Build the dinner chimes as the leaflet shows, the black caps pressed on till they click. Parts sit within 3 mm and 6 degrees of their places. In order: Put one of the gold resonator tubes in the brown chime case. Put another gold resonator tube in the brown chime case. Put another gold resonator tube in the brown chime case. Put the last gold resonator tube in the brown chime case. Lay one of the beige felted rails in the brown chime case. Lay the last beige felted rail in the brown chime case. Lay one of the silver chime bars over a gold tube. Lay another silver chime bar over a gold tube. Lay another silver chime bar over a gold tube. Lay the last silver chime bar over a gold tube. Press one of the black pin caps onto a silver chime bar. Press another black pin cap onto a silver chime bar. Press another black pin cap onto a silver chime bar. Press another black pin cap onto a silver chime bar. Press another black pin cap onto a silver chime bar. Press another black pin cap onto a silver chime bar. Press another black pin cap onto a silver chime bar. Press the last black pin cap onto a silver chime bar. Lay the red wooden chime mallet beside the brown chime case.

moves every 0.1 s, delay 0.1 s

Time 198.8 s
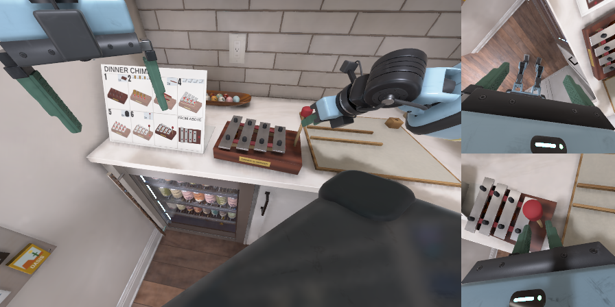C544 R565570356485579559597501524030e639541285 L462533307500600500587500549110e413498250

R498514510
R497513510
R497512510
R498511509
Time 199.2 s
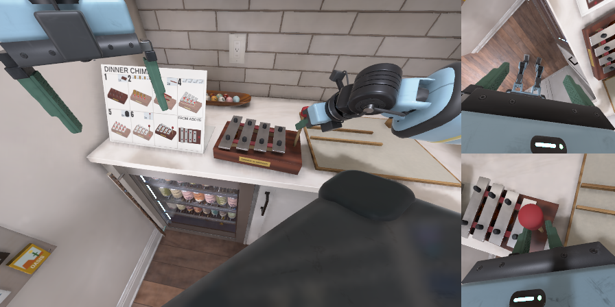C544 R564576360485579560597500524030e638541288 L462533307500600500587500549110e413498250

R499507505
hold
hold
R500500500
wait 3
R500500500500500500477
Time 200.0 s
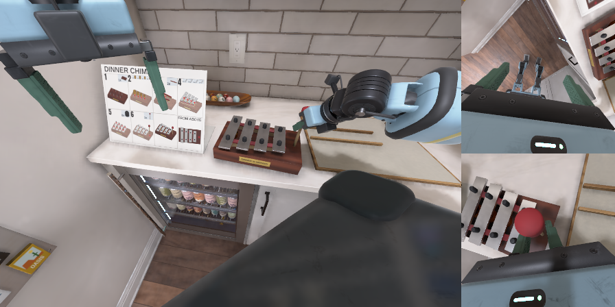C544 R564578361485579560597500524030e638541289 L462533307500600500587500549110e413498250

hold
hold
hold
hold
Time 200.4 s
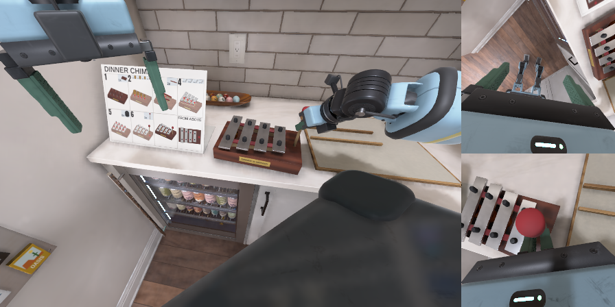C544 R564578361485579560597501524009e638541289 L462533307500600500587500549110e413498250

R500500500500500500497
R500500499500500500497
R500500498501500500497
R500500498502500500497
R500500498503500500497
R500500499502500500497
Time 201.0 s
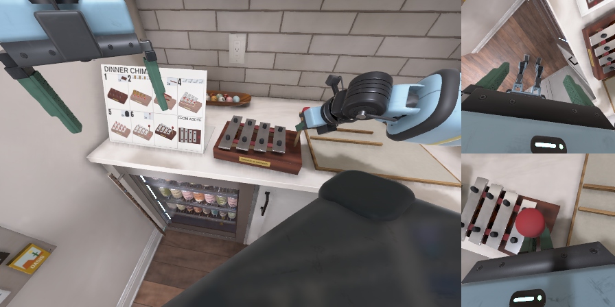C544 R563578361485577562597500524009e638541288 L462533307500600500587500549110e413498250

R500500499500500500497
R500500500500500500497
R500500500500500500497
R500500500500500500497
R500500500500500500497
R500500500500500500497
R500500500500500500497
R500500500500500500497
R500500500500500500511
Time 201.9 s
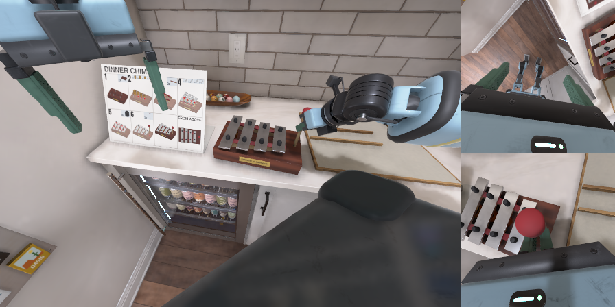C544 R564578361485577562597500524009e638541287 L462533307500600500587500549110e413498250

hold
hold
hold
hold
